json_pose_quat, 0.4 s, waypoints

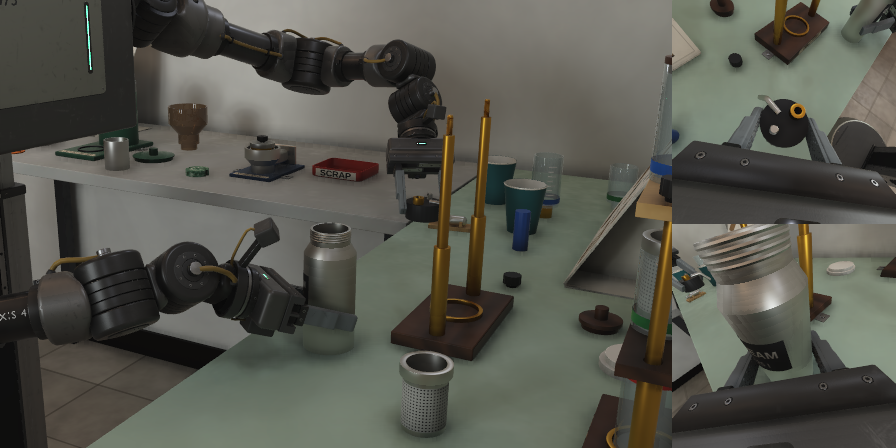R 582 24 45, 56 76 -34, 80 -59 0, 65. L 544 402 90, 37 -59 -72, -85 -53 0, 59. Camera 1044 -827 454, -46 84 -29, 88 48 2
{"right": {"position": [0.582, 0.024, 0.045], "rotation": [0.258, -0.731, -0.369, -0.513], "gripper": 0.065}, "left": {"position": [0.544, 0.402, 0.090], "rotation": [0.180, 0.810, -0.451, 0.328], "gripper": 0.059}}

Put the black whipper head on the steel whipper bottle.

{"right": {"gripper": 0.055}, "left": {"position": [0.554, 0.246, 0.147], "rotation": [0.154, 0.848, -0.372, 0.344], "gripper": 0.049}}
